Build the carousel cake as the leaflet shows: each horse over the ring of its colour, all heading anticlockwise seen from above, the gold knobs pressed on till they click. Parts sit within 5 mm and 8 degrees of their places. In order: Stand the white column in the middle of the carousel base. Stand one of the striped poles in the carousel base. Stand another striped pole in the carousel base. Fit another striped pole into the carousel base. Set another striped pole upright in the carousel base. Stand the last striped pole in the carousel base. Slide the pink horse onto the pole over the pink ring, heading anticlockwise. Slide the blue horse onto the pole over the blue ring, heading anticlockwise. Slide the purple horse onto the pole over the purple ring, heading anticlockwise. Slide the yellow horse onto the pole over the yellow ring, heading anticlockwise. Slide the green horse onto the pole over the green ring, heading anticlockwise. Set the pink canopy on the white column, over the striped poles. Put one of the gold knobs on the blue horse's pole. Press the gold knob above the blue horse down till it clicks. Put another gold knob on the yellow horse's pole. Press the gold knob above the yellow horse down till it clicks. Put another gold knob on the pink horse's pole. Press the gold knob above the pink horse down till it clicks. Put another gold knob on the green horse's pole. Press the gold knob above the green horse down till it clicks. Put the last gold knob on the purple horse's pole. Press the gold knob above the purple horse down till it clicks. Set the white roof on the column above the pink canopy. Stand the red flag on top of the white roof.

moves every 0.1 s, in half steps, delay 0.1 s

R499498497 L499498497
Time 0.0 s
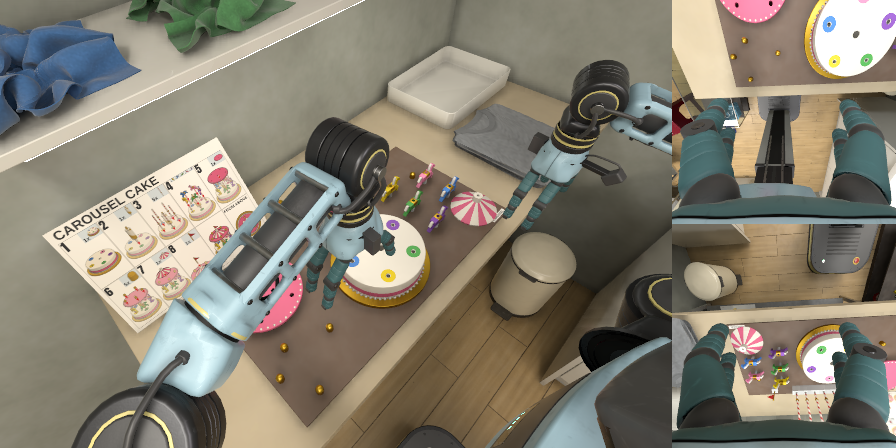C552 R585626362500600500425500434112t519434631i519566631m481566631r481434631e647591322 L496614321500600500575500566112t519566631i519434631m481434631r481566631e456579259

B504499501
B515495504
R498500499 L498500499 B529490507
B539487509
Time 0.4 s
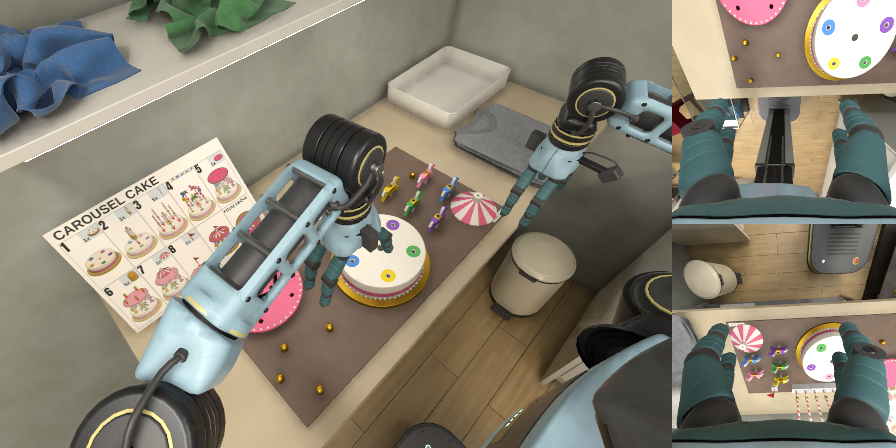C552 R583625364499600500426500433112t519434631i519566631m481566631r481434631e645591325 L495613323500600500574500567112t519566631i519434631m481434631r481566631e455579261

L492506512 B545485510
B544485510
B537488509
B525492506
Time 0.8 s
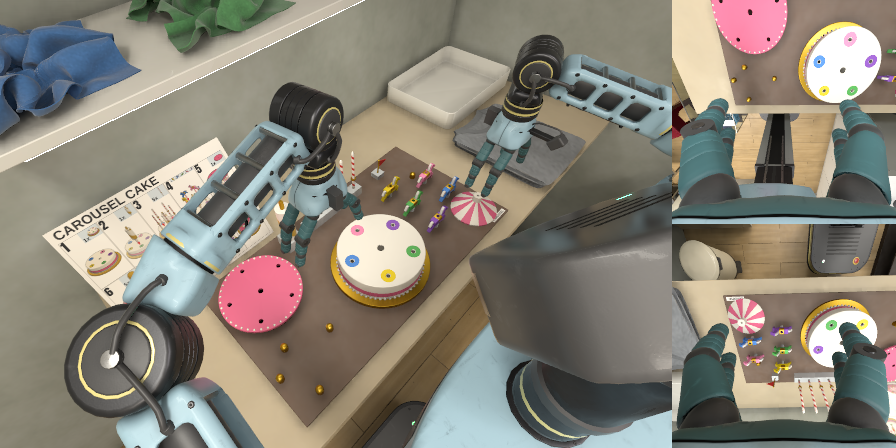C552 R570627386500600499428499431112t519434631i519566631m481566631r481434631e636591345 L483615342500600499572500569112t519566631i519434631m481434631r481566631e447579276

hold
hold
hold
hold
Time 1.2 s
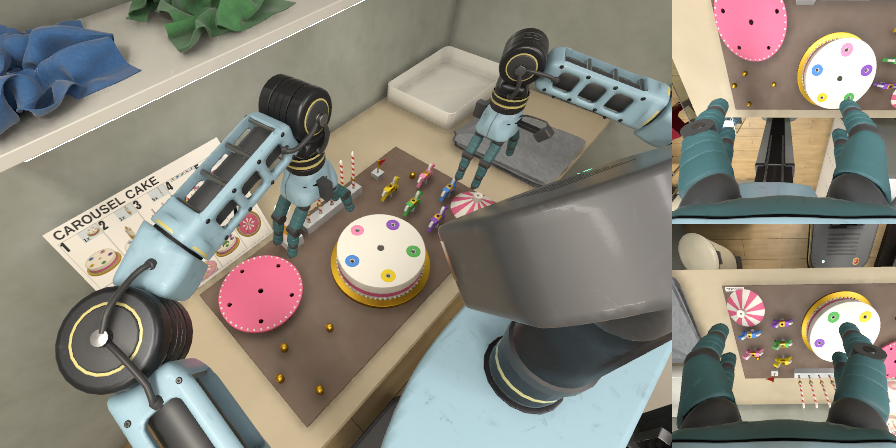C552 R568625387500600500428500431112t519434631i519566631m481566631r481434631e632590351 L482613343500600500572500569112t519566631i519434631m481434631r481566631e443578280

hold
hold
hold
hold
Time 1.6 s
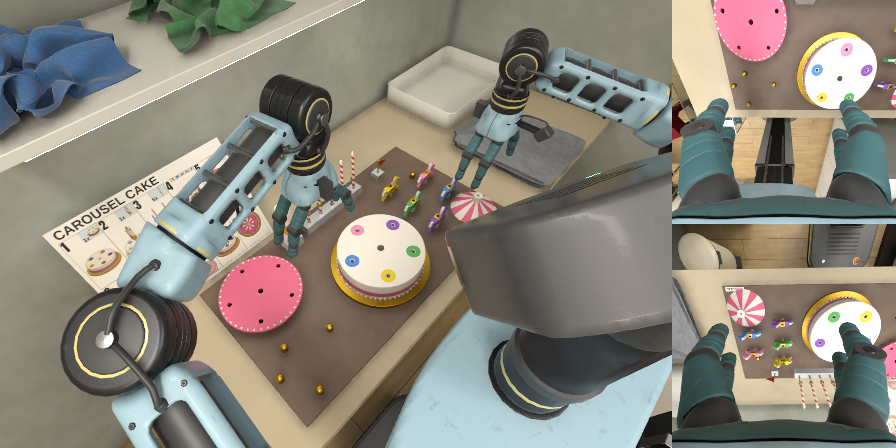C552 R568626389500600499428500431112t519434631i519566631m481566631r481434631e632591352 L481614345500600499572500569112t519566631i519434631m481434631r481566631e444579280

hold
R500498496
R488502504498496503500
R472508513496490507500
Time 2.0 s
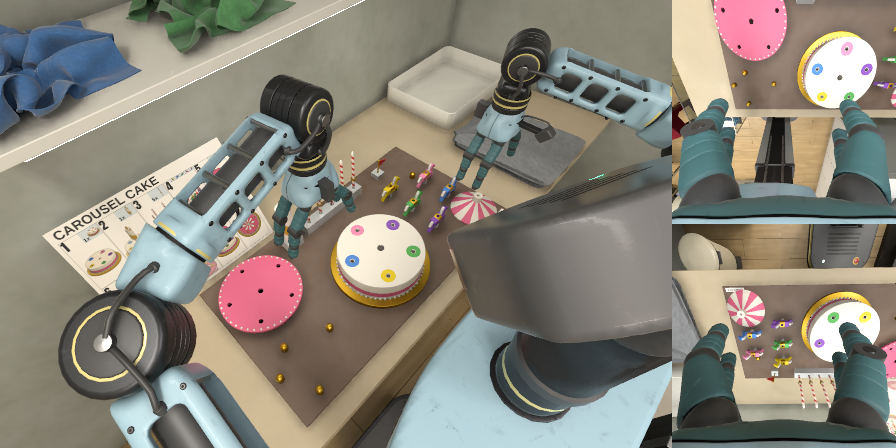C552 R568626388500600500428500431112t519434631i519566631m481566631r481434631e632591352 L482614344500600500572500569112t519566631i519434631m481434631r481566631e443579280

R450514522491484513500e475524543
R427520529489478517500e457534563 L499500497
R403526532487470520500
R378532533486462522500
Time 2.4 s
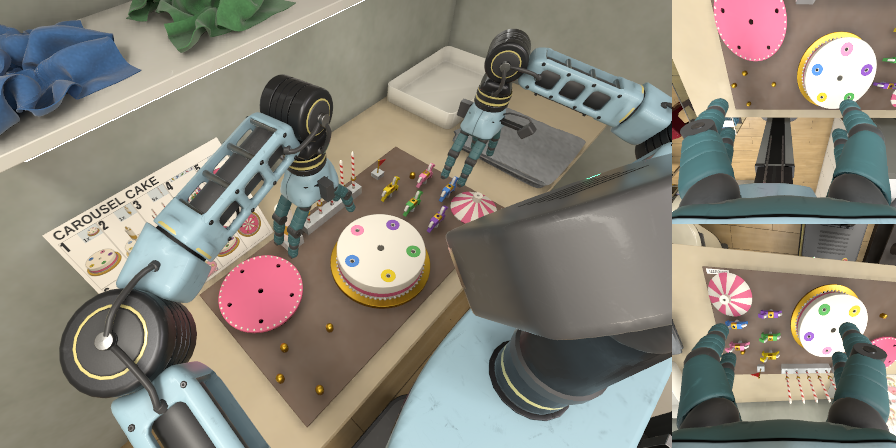C552 R558629393492599493436490424112t519434631i519566631m481566631r481434631e628594358 L481614344500600500572500569112t519566631i519434631m481434631r481566631e443579280

R356536531487456520500e396534590 Le502498501
R334536524488452518500e375528593
R322534514494448513500e356514583
R316534500499446509500e341500569 Le502500501
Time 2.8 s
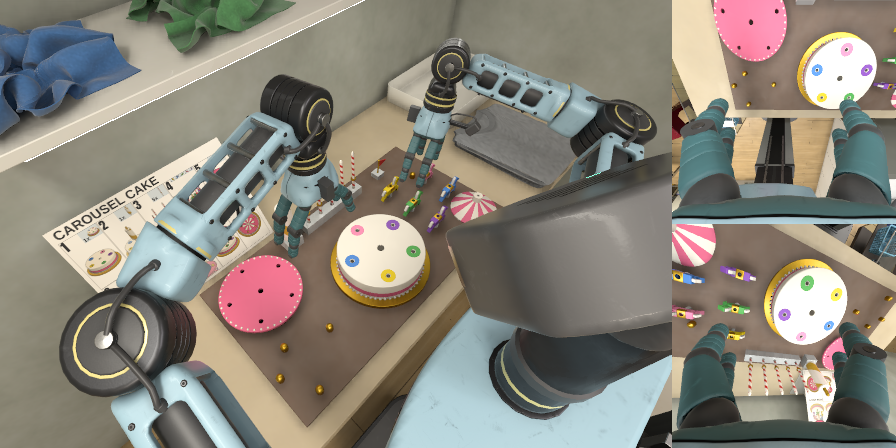C552 R533635398485597481461476411112t519434631i519566631m481566631r481434631e611600374 L481614344500600500572500569112t519566631i519434631m481434631r481566631e443578280

R317532489505446503500e334488550 Le502500501
R322526480512448500500e330478531
R335520475518450498500e333466511
R351514473524454496500e347460494
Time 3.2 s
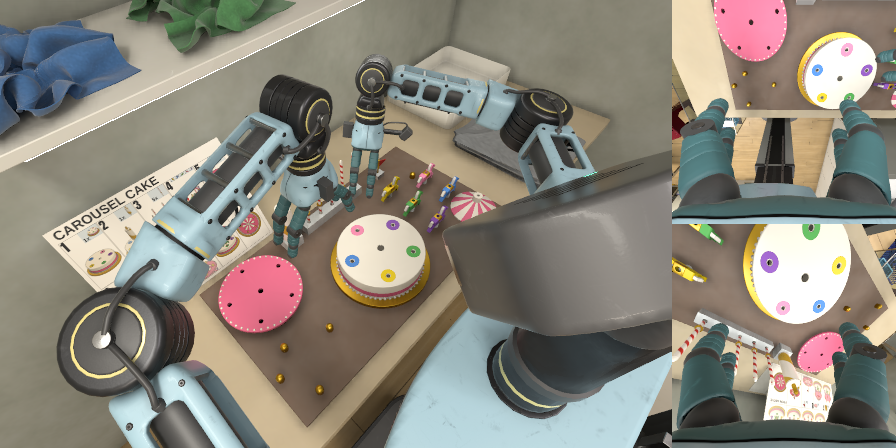C552 R501641397491597478492477403112t519434631i519566631m481566631r481434631e582599384 L481614344500600500572500569112t519566631i519434631m481434631r481566631e443578280

R371506474528458494500e365460480
R393498478529464495500e384462473
R415494481527470496500e405468470
R436492485523478498500e427472472
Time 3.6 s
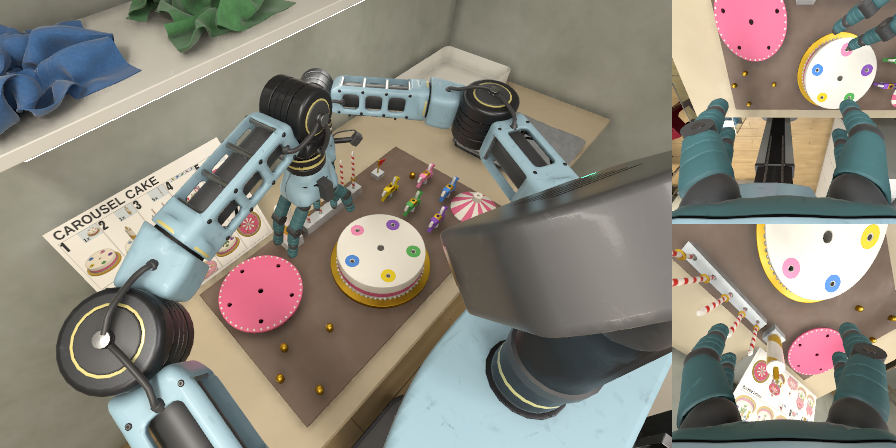C552 R479642393499600491516491402112t519434631i519566631m481566631r481434631e557592382 L481614344500600500572500569112t519566631i519434631m481434631r481566631e444578280

R457492489516486498500
R478494493510492499500
hold
hold
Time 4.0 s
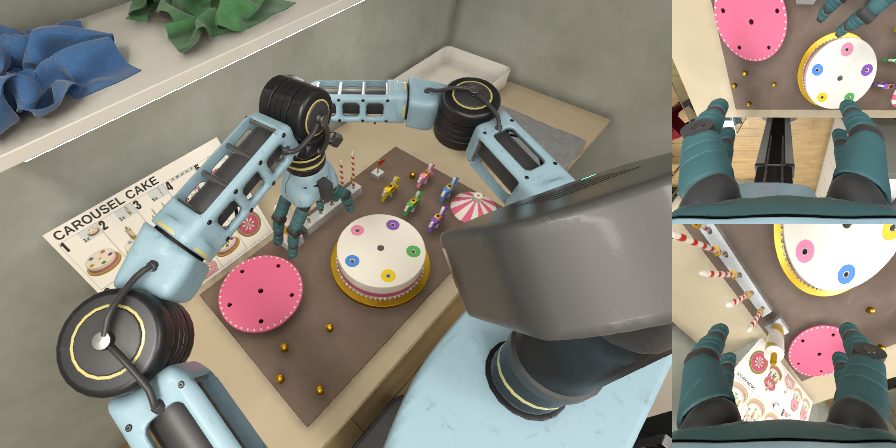C552 R472642392501600500524500403112t519434631i519566631m481566631r481434631e547589378 L481614344500600500572500569112t519566631i519434631m481434631r481566631e444578280

R501498498
hold
R497500498499500502500t500507500i500493500m500493500r500507500 L500500493
R483504496498500506500t500512500i500488500m500488500r500512500 L496508481e489496488
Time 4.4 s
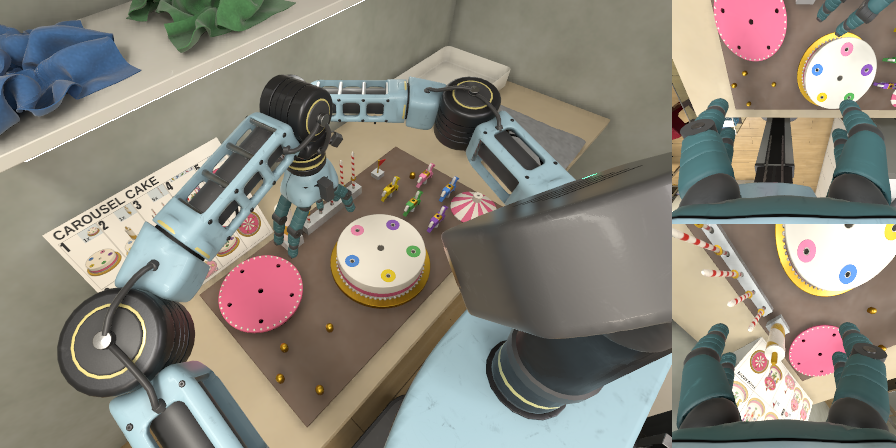C552 R472641392500600500525500403112t519434631i519566631m481566631r481434631e547588377 L481614344500600500572500569112t519566631i519434631m481434631r481566631e444578280

R466510497497500512500t500512500 L490518465e475492469
R443516496496500521500t500511500i500489500m500489500r500511500 L481532438
R430520498494500527500t500511500i500489500m500489500r500511500 L474544414
R435518498495500523500t500511500i500489500m500489500r500511500 L467554396
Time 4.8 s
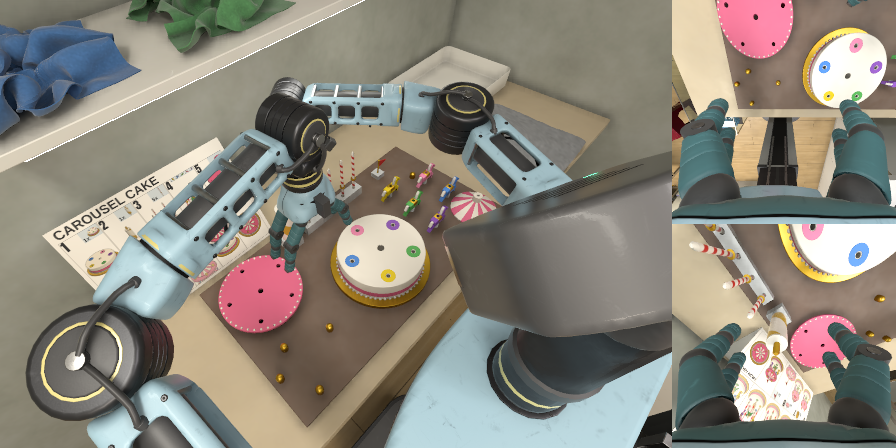C552 R463644392490599497525500403084t519451631i519551632m481551632r481449632e543591376 L479619335500600500572500569112t519566631i519434631m481434631r481566631e437578272

R451514499496500517500t500510500i500489500m500489500r500511500 L466558390
R469508497t500504500i500496500m500496500r500504500 L469556394
R483504496t500504500i500496500m500496500r500504500 L474550407
R494500498t500500499i500500499m500500499r500500499 L482538429
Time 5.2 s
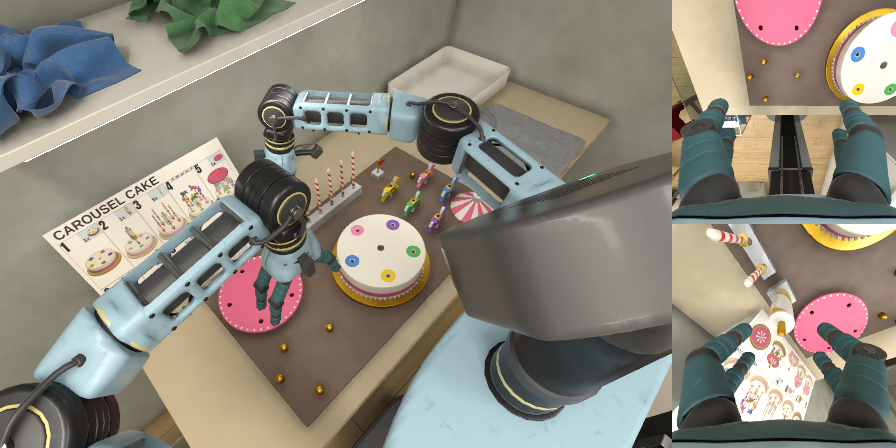C552 R455646392483598495525499403067t519459631i519543632m481543632r481457632e539593374 L473629317500600501572499569112t519566631i519434631m481434631r481566631e427584257

Rt500510499i500485499m500485499r500515499 L488526452
Rt500501500i500497500m500497500r500503500 L492514471
Rt500512499i500482498m500482498r500518498 L496508483
Rt500496500i500504500m500504500r500496500
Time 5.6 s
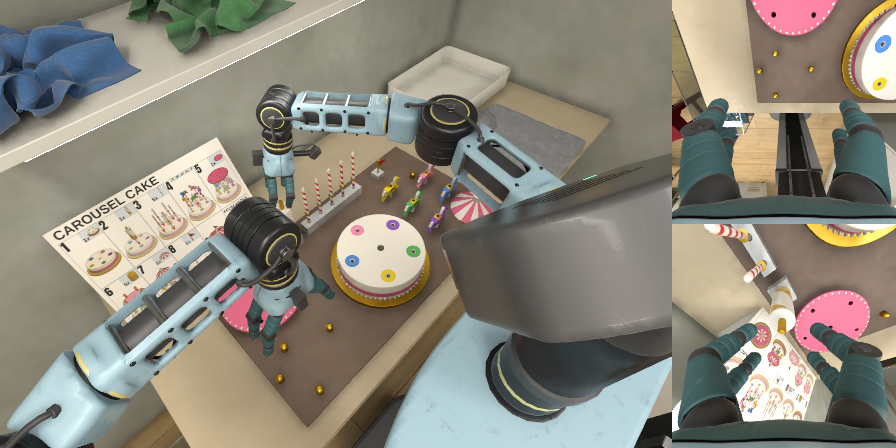C552 R455646392483598495525500403055t519464631i519535631m481535631r481465631e539594374 L471632311500600500572500569112t519566631i519434631m481434631r481566631e424586251

hold
hold
hold
hold
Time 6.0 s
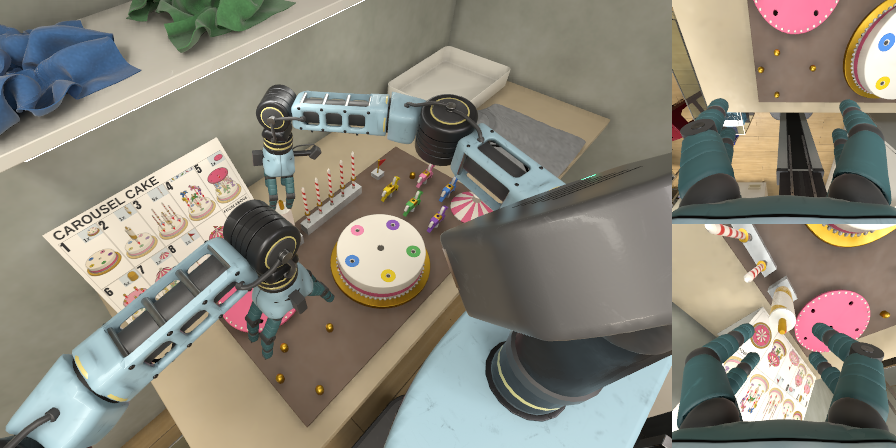C552 R455646392483598495525500403061t519461631i519538631m481538631r481462631e539594374 L471633310500600500572500569112t519566631i519434631m481434631r481566631e424586251

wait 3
R502498497
R505498496 L502498497
hold
hold
R502498497
hold
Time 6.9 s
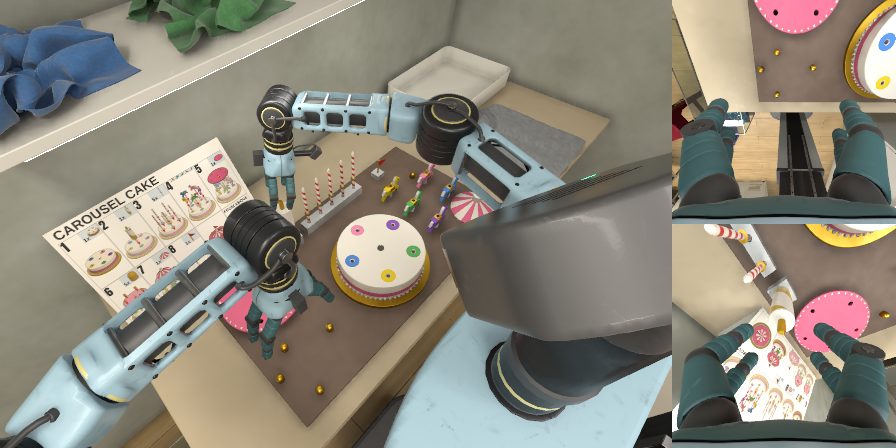C552 R455646392483598495525500403062t519461631i519539631m481539631r481461631e539593374 L471633310500600500572500569112t519566631i519434631m481434631r481566631e424586251

hold
R503512499t500507500i500493500m500493500r500507500
R503530499t500512500i500488500m500488500r500512500 L504500498
R502556501t500512500i500488500m500488500r500512500
R500572500t500512500i500488500m500488500r500512500
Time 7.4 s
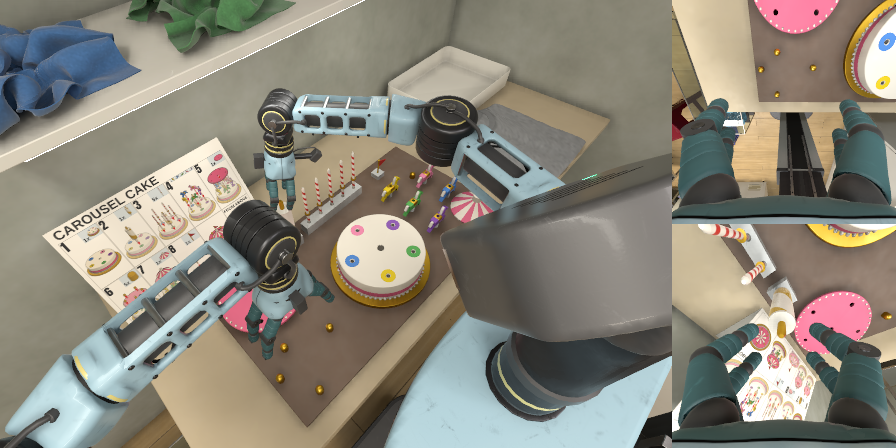C552 R455651392483598495525500403043t519471631i519530631m481530631r481470631e539596374 L471633310500600500572500569112t519566631i519434631m481434631r481566631e424586251

R500576500t500512500i500488500m500488500r500512500
R500570500t500509500
R503552499t500504499i500492498m500492498r500508498
R501534498t500510496i500484494m500484494r500516494
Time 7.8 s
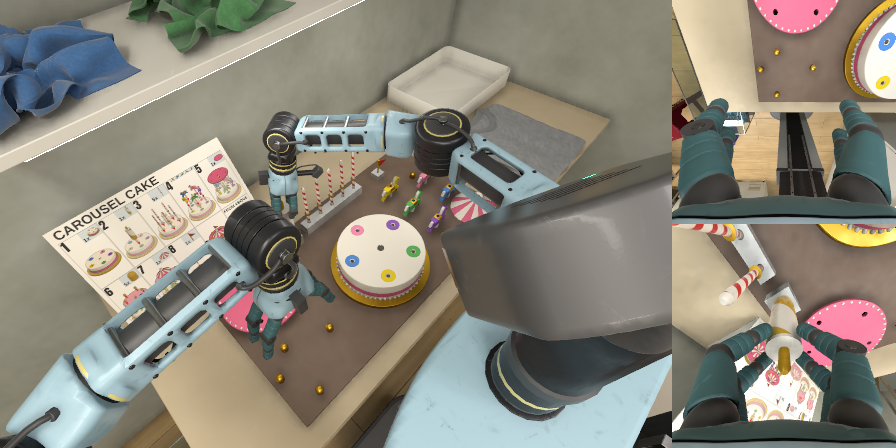C552 R455662392483598495525500403022t519481631i519520631m481520631r481480631e538600374 L471633310500600500572500569112t519566631i519434631m481434631r481566631e424586251

Rt500515494i500477490m500477490r500523490
Rm500478491
Rr500521491
hold
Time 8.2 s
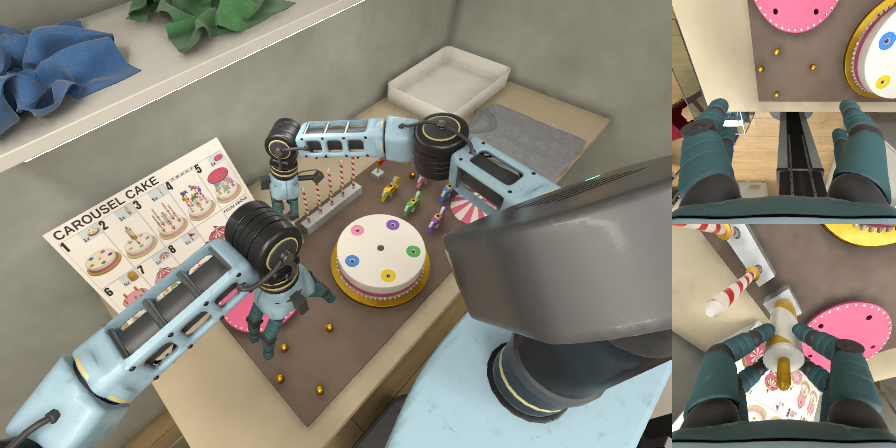C552 R455665392483598495525500403016t519484629i519516630m481516630r481483630e538602374 L471633310500600500572500569112t519566631i519434631m481434631r481566631e424586251

hold
R503506499
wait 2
R503486499
R503464499
R504434498
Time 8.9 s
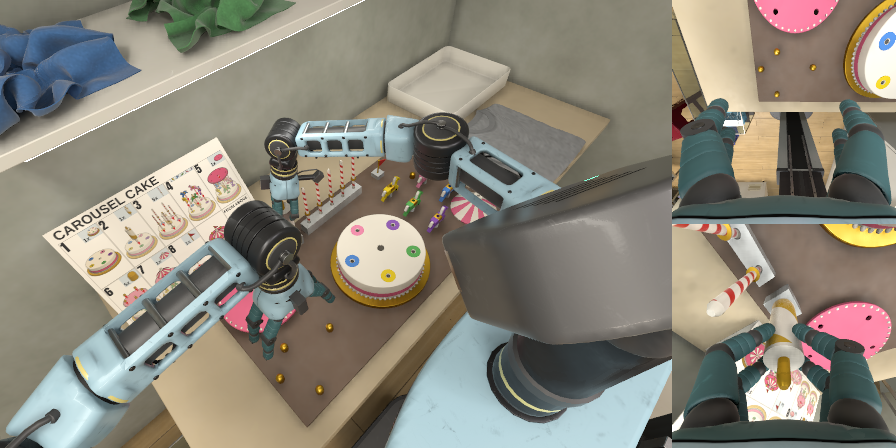C552 R455663392483598495525500403016t519484629i519516630m481516630r481483630e538601374 L471633310500600500572500569112t519566631i519434631m481434631r481566631e424586251

R513416494t499508497i500487495m500487495r500514495
R541418484
R576430475t499510497i500484494m500484494r500517494 L502498497
R606452469t500512496i500482493m500482492r500519492
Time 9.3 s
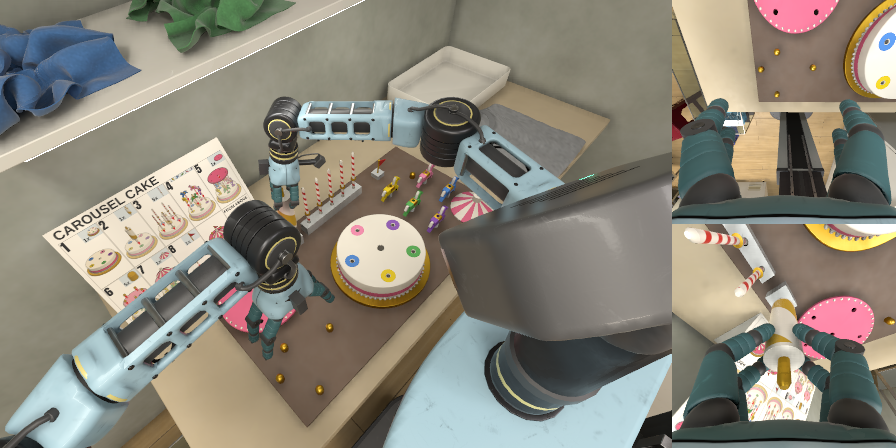C552 R458651391482598496525500403017t519483630i519516630m481516630r481483630e541596376 L471633310500600500572500569112t519566631i519434631m481434631r481566631e424586251

R625468464t500513495i500480492m500480491r500521491
R635478461i500479491
R637482458
R638482456e628494504
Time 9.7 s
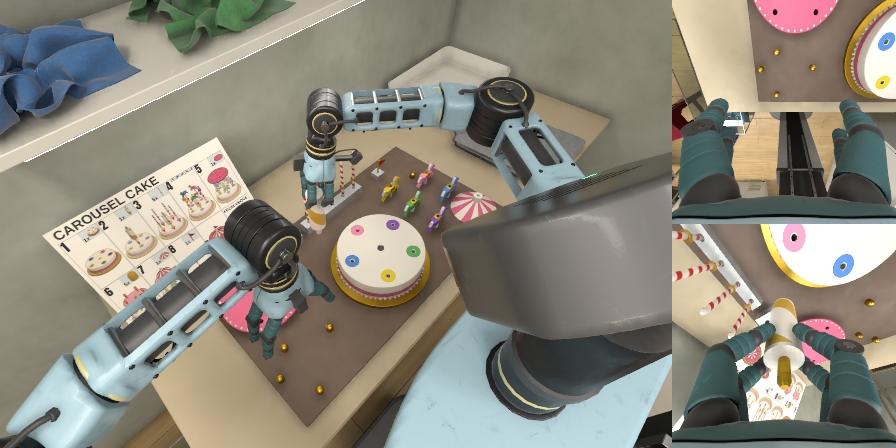C552 R480645385482598496524501403016t519484630i519516630m481516630r481484630e563592383 L471633310500600500572500569112t519566631i519434631m481434631r481566631e424586251

R635484456e626496493
R631486459
R623494461498500496500
R596506469
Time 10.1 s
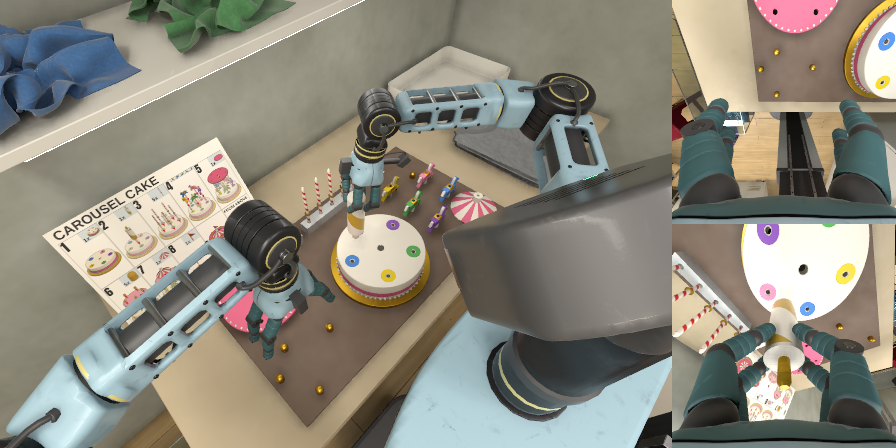C552 R503642378482598496524501403016t519484630i519516630m481516630r481484630e587592383 L471633310500600500572500569112t519566631i519434631m481434631r481566631e424586251

R566516479
R535520487
R514518493
hold
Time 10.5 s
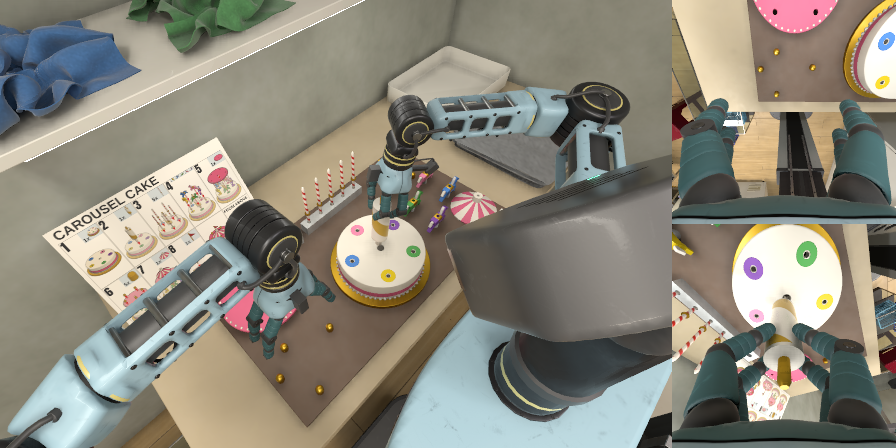C552 R514645375483598496524500403016t519484630i519516630m481516630r481484630e600595379 L471633310500600500572500569112t519566631i519434631m481434631r481566631e424586251

hold
hold
R502498497
hold
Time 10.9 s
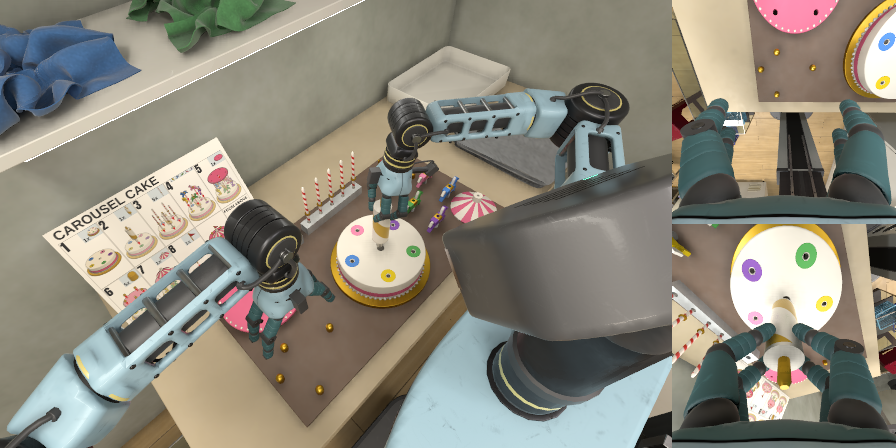C552 R514646375483598495524500403016t519484630i519516630m481516630r481484630e600595379 L471633310500600500572500569112t519566631i519434631m481434631r481566631e424586251

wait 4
R499498497
hold
hold
R500498496t499512495i501480491m501479491r501521490
R504498491
R505500489499500502500
R504504491
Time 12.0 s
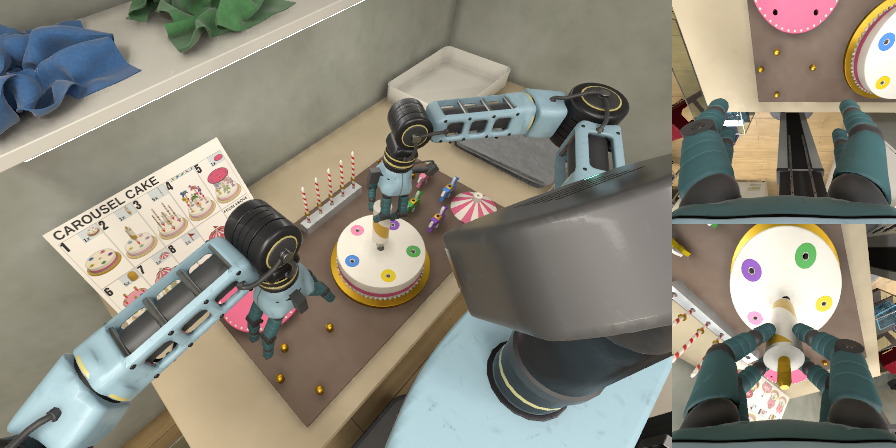C552 R514646375483598495524500403016t519484629i519516630m481516630r481484630e600595379 L471633310500600500572500569112t519566631i519434631m481434631r481566631e424586251

R502510494i501479491m501479491r501521491
R499512497i501479491m501479491r501521491
R499512497i501480491m501479491r501521491
R501512498i501480491m501479491r501521491
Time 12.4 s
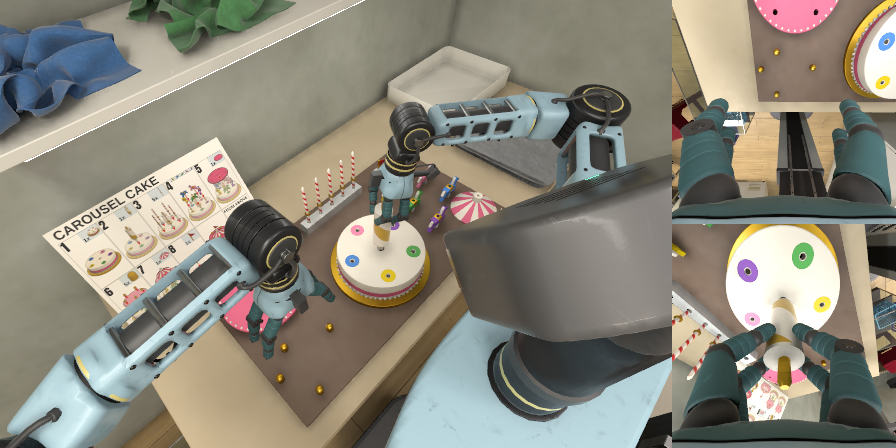C552 R515648374482598495524499403016t519484629i519516630m481516630r481484630e601596379 L471633310500600500572500569112t519566631i519434631m481434631r481566631e424586251

R502512497i501480491m501479490r501521490
R502512497i501480491m501479490r501521490
R499512497i501480491m501479490r501521490
R499512497i501480491m501479491r501521491
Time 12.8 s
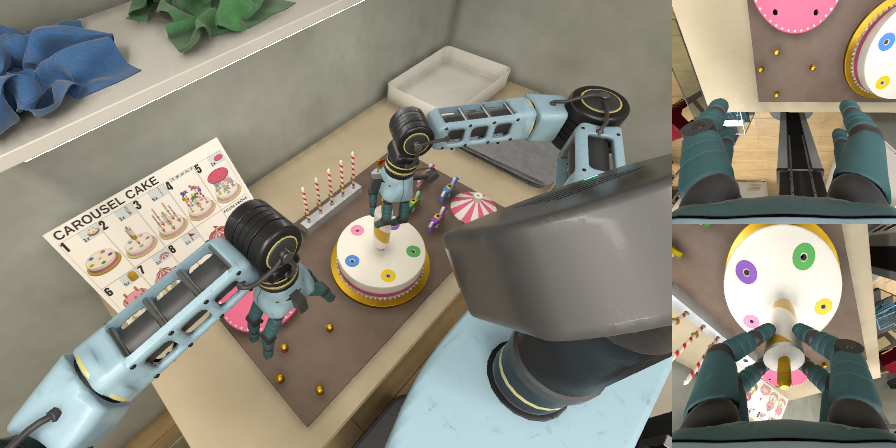C552 R515650374483598495524499403016t519484629i519516630m481516630r481484630e601596379 L471633310500600500572500569112t519566631i519434631m481434631r481566631e424586251

R499512497i501480491m501479491r501521491
R501512498i501480491m501479491r501521491
R501512498i501480491m501479490r501521490
R501512498i501480491m501479490r501521490
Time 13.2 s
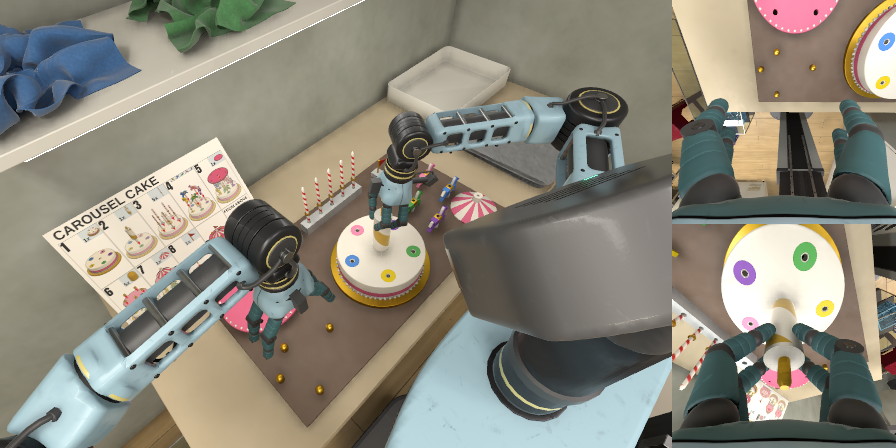C552 R515653374483598495524499403016t519484629i519516630m481516630r481484630e601597379 L471633310500600500572500569112t519566631i519434631m481434631r481566631e424586251

R500512496i502480491m502479490r502521490
R500512496i502480491m502479491r502521491
R499508497i502480491m502479491r502521491
R501504498i502480491m502479490r502521490
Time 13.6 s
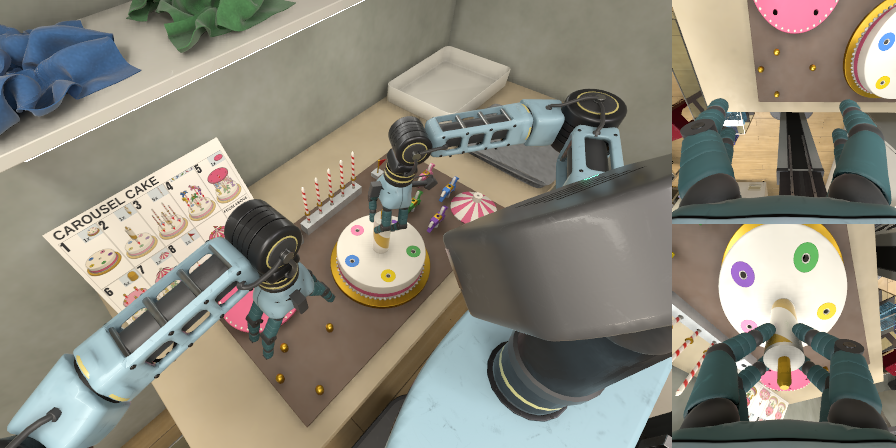C552 R515655374483598495524499403016t519484629i519516630m481516630r481484630e601598379 L471633310500600500572500569112t519566631i519434631m481434631r481566631e424586251

Ri502480491m502479490r502521490
Ri502480491m502479490r502521490
Ri502480491m502479490r502521490
Ri502480491m502479491r502521491
Rt499506498i501489496m501489496r501511496
R499498497t500499500i500500501m500500499r500500499
R499488497t500498500i500502500m500502500r500498500
R499470497t500496500i500504500m500504500r500496500
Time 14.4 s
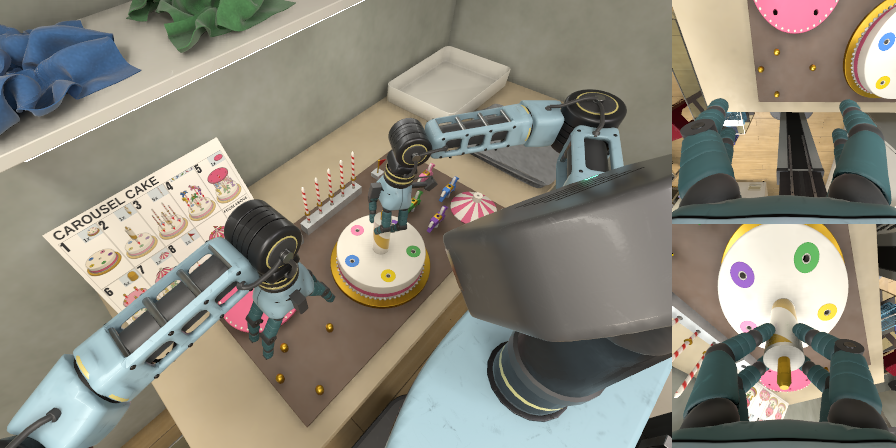C552 R515656374483598495524499403017t519483630i519517630m481517630r481483630e601598379 L471633310500600500572500569112t519566631i519434631m481434631r481566631e424586251

R499442497t500493500i500508499m500508500r500493500
R499414497t499491501i500509500m500509500r500492500
R501402503501490498500t499494501m500506500e492472502
R497406512501474498500i500503501m500503501r500497501e483468504
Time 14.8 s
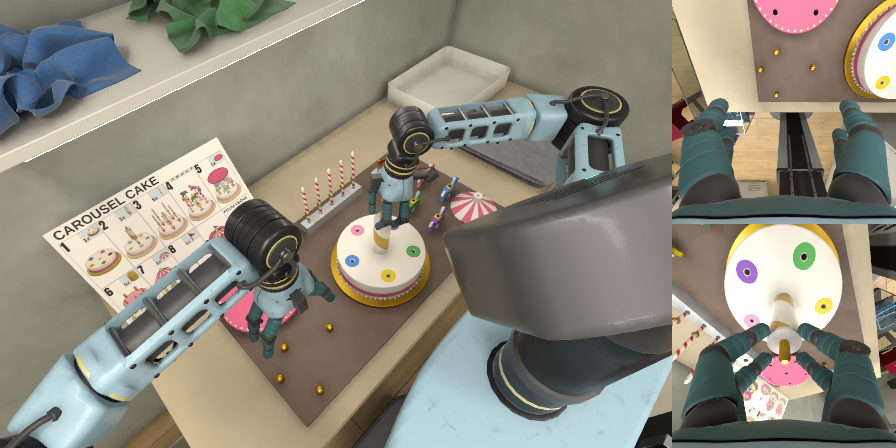C552 R515647374482598495524499403031t519476630i519524630m481524630r481476630e601596379 L471633310500600500572500569112t519566631i519434631m481434631r481566631e424586251

R493430533502450497500
R488464559503426495500
R486492577504406493500
R485512583506394494500
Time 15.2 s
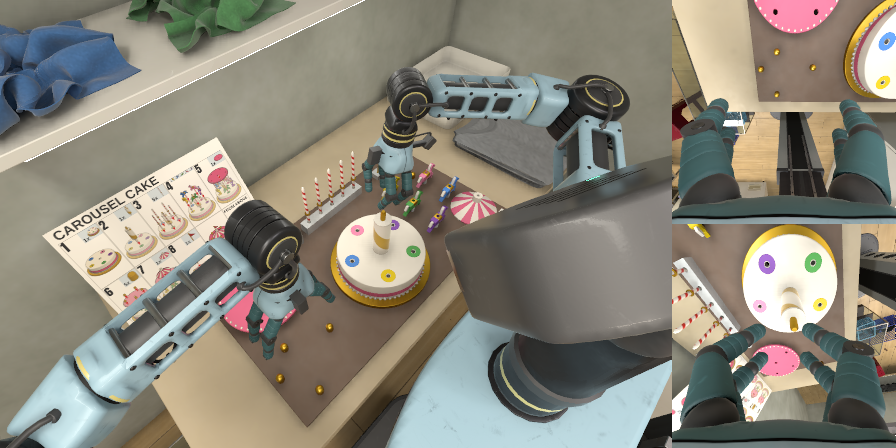C552 R513634381487599491555500416037t518473631i519527631m481527631r481473631e595592381 L471633310500600500572500569112t519566631i519434631m481434631r481566631e424586251

R486520581508386495500
R486524577508384498500
R488524573510382499500e446498510
R488524571510382499500
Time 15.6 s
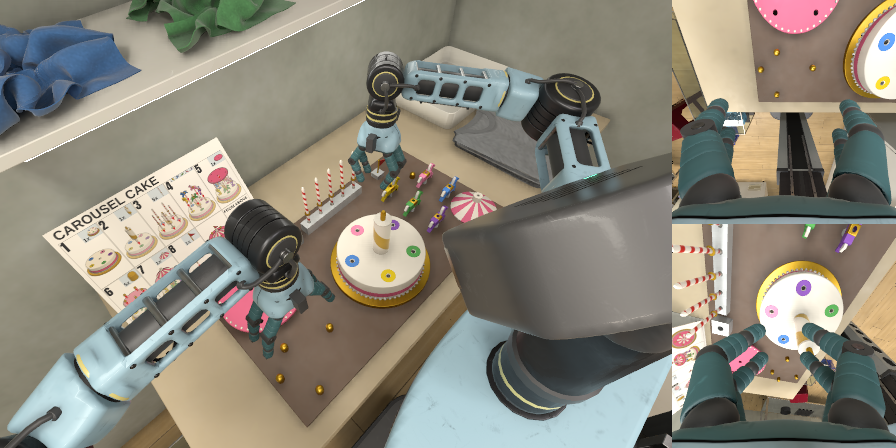C552 R511637394495599488592500461037t518473631i519527631m481527631r481473631e587592383 L471633310500600500572500569112t519566631i519434631m481434631r481566631e424586251

R488522571512382500500
R487524572511384502500
R487524575509384504500
R488526581508382505500
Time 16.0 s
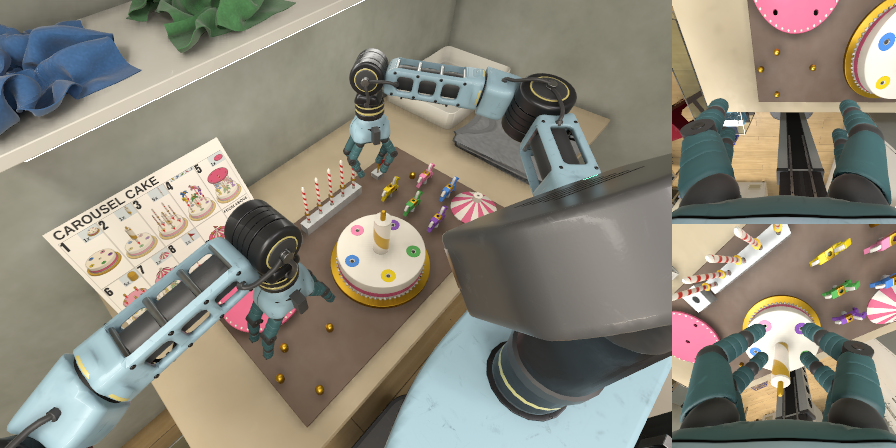C552 R509641407502600492595500532037t518473631i519527631m481527631r481473631e579592384 L471633310500600500572500569112t519566631i519434631m481434631r481566631e424586251

R488526585507384507500
R486530591507390507500
R487528587507412507500
R489524572506440506500
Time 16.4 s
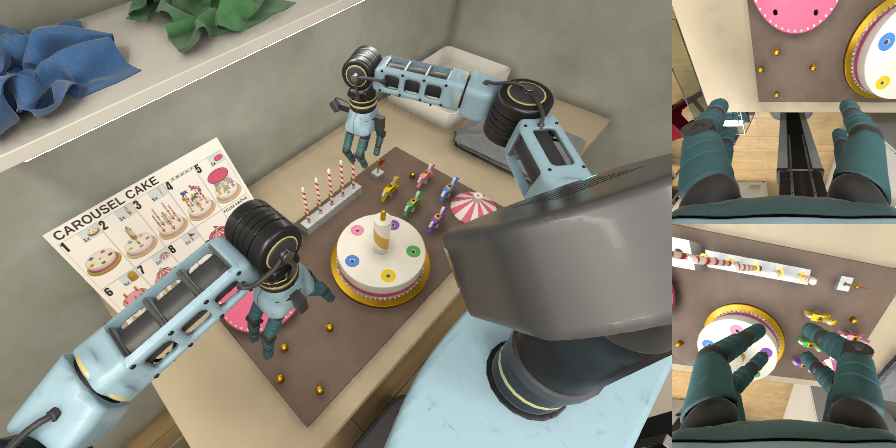C552 R506645422502600497552502585037t518473631i519527631m481527631r481473631e571595384 L471633310500600500572500569112t519566631i519434631m481434631r481566631e424586251

R492516552505468503500
R497510531
R497506515
R500502504
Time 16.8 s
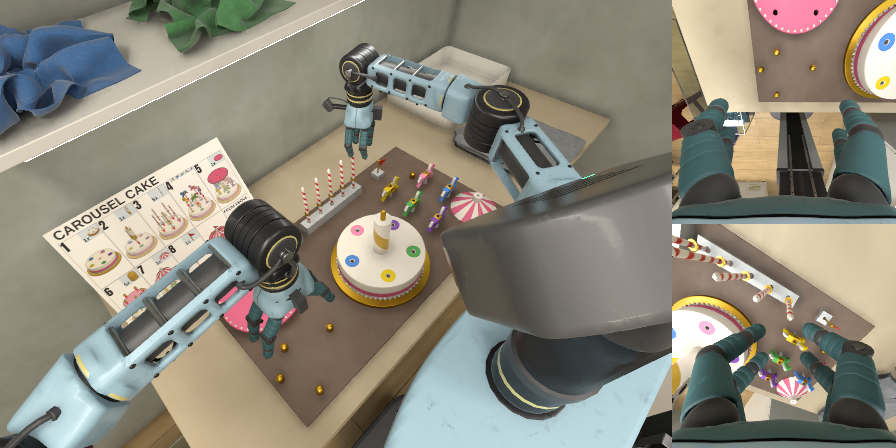C552 R504649433500600499527501596037t518473631i519527631m481527631r481473631e562596383 L471633310500600500572500569112t519566631i519434631m481434631r481566631e424586251

hold
hold
R501510503t500504500i500495500m500494500r500505500
R497522508
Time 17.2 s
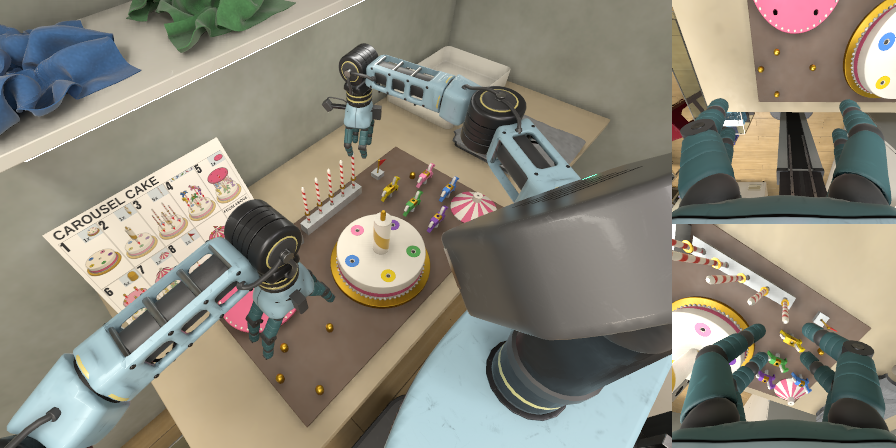C552 R504649434500600500527500596037t518473631i519527631m481527631r481473631e562596383 L471633310500600500572500569112t519566631i519434631m481434631r481566631e424586251

R498536506t500504500i500495500r500505500
R499542502t500504500i500495500m500495500r500505500
R501538498t500504500
R502528497t500502500i500496499m500495499r500504499
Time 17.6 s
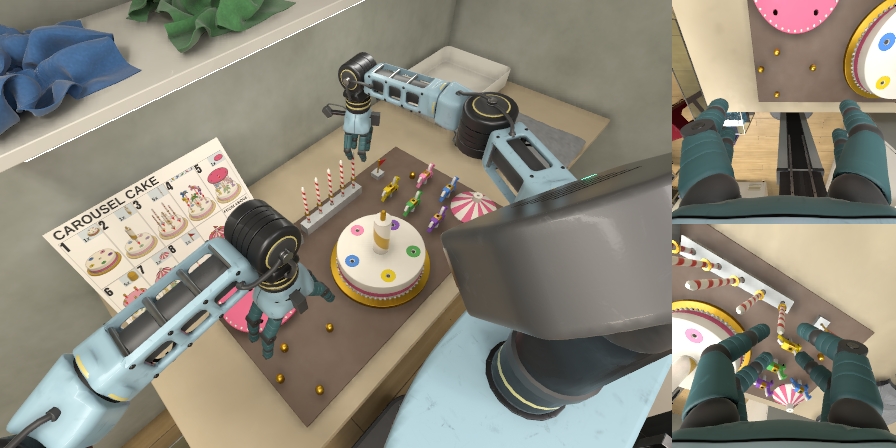C552 R503656436500600500527500596026t518479631i519521631m481520631r481479631e559599383 L471633310500600500572500569112t519566631i519434631m481434631r481566631e424586251

R502514497t500507498i500488496m500488496r500512496
Rt500502500i500496499m500495499r500505499
R500500496t500507498i500489496m500490496r500511496
Rt500498501i500505502m500506502r500494502
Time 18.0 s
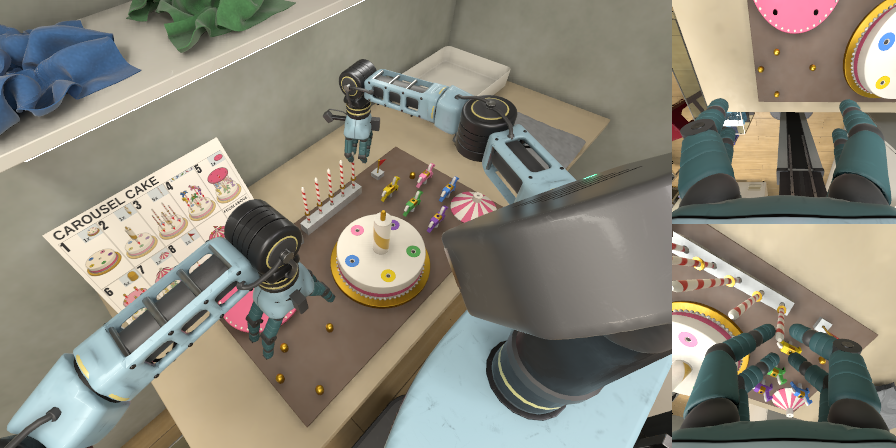C552 R504659436500600500527500596013t518484630i519513629m481512629r481487629e559600383 L471633310500600500572500569112t519566631i519434631m481434631r481566631e424586251

Ri500506502r500494502
hold
hold
hold
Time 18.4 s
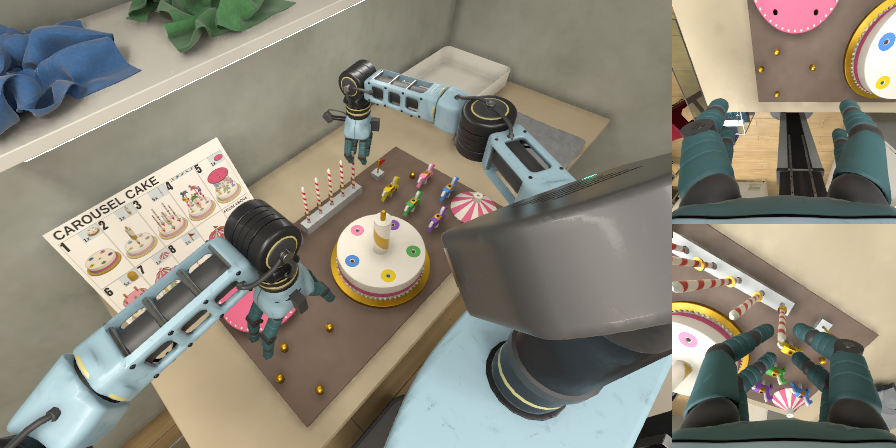C552 R504659436500600500527500596019t518482631i519517631m481517631r481483631e559601383 L471633310500600500572500569112t519566631i519434631m481434631r481566631e424586251

hold
hold
hold
hold
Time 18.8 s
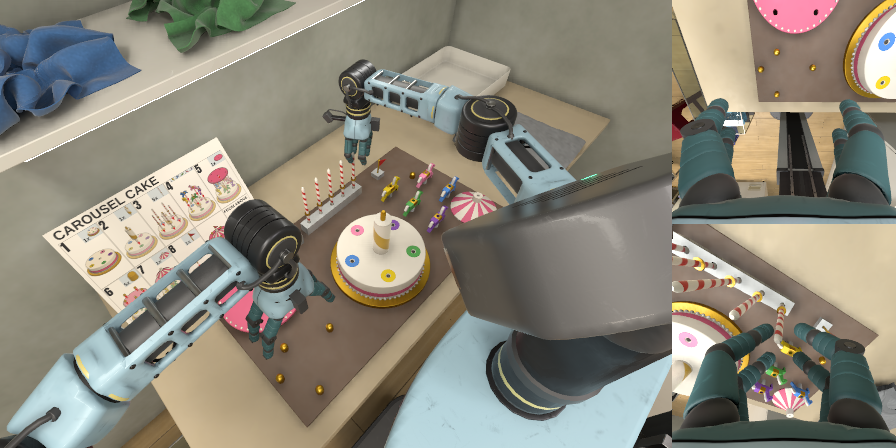C552 R504659436500600500527500596020t518482631i519518631m481518631r481482631e559601383 L471633310500600500572500569112t519566631i519434631m481434631r481566631e424586251

R503500495t500504500i500496500m500495500r500505500
R504500493
Rt500504500i500495500m500495500r500505500
Rt500504500i500495500m500495500r500505500
